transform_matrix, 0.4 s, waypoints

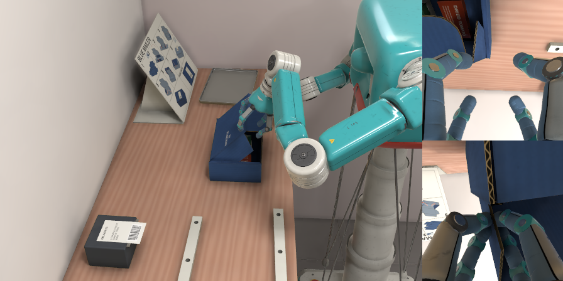R 447 -142 997, 92 24 -30, 7 67 74, 3, tips 0 -8 122, 8 0 123, 0 8 123, -10 0 123. L 433 117 1120, 39 -7 -92, -61 72 -32, 60, tips 0 37 124, 37 0 124, 0 -37 123, -37 0 123. Base. Camera 411 1330 1928, 9 -81 -58, -100 -8 -4
right matrix: -0.382 0.066 0.922 0.447 0.701 0.670 0.243 -0.142 -0.602 0.739 -0.303 0.997; gripper: 0.003; thumb: 0.000 -0.008 0.122; index: 0.008 0.000 0.123; middle: 0.000 0.008 0.123; ring: -0.010 0.000 0.123
left matrix: -0.686 -0.614 0.390 0.433 -0.688 0.722 -0.074 0.117 -0.237 -0.319 -0.918 1.120; gripper: 0.060; thumb: 0.000 0.037 0.124; index: 0.037 0.000 0.124; middle: 0.000 -0.037 0.123; ring: -0.037 0.000 0.123
base: 0.000 0.000 0.000

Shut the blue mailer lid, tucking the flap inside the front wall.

right matrix: -0.391 0.069 0.918 0.448 0.698 0.673 0.246 -0.142 -0.600 0.737 -0.311 0.995; gripper: 0.000; thumb: 0.000 -0.001 0.118; index: -0.009 0.003 0.111; middle: -0.001 -0.010 0.112; ring: 0.006 0.003 0.114
left matrix: -0.671 -0.616 0.413 0.424 -0.685 0.728 -0.028 0.020 -0.283 -0.302 -0.910 1.126
